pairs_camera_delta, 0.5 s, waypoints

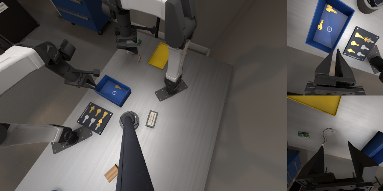R -41 -269 621, -1 35 94, 5 94 -35, 75. L -238 -40 552, 23 39 89, -27 91 -33, 12. Camera 619, 0 -36 -93

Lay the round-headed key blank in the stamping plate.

R: position x=+28 y=-6 z=+0 rotation rx=-0.1 ry=+2.9 rz=+4.0 | L: position x=+10 y=+5 z=-1 rotation rx=-0.1 ry=+0.4 rz=+0.6
